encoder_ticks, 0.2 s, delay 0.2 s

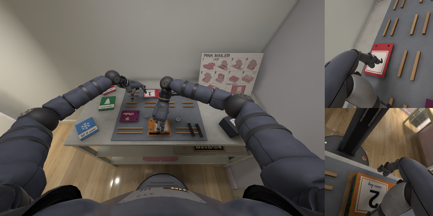R joints 70 14 -84 75 108 -94 -103, 439 -6 76, -1 1 -100, -96 29 1, 96, tips 15 -9 124, 24 102 125, 6 102 125, -10 40 66, -21 40 59. L joints 64 39 -70 79 76 -51 -10, 640 160 90, 1 -1 -100, -71 71 -1, 96, tips 15 9 124, 24 -103 125, 6 -102 125, -10 -40 66, -21 -39 59. Torso joints 711. Base. Head 0 52. Camera 125 1 616, 61 0 -79, 0 -100 0
2843,2204,1088,2896,3273,984,879,96,15,-9,124,24,102,125,6,102,125,-10,40,66,-21,40,59,2772,2487,1251,2944,2909,1463,1931,96,15,9,124,24,-103,125,6,-102,125,-10,-40,66,-21,-39,59,711,0,0,2048,2047,2641

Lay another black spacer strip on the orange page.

2792,2439,1127,3132,3229,1256,1277,95,16,-8,124,24,102,126,6,102,125,-10,40,65,-21,39,60,2773,2488,1251,2946,2909,1463,1932,95,15,8,124,24,-102,125,6,-102,125,-10,-40,66,-21,-39,59,710,0,0,2048,2048,2639
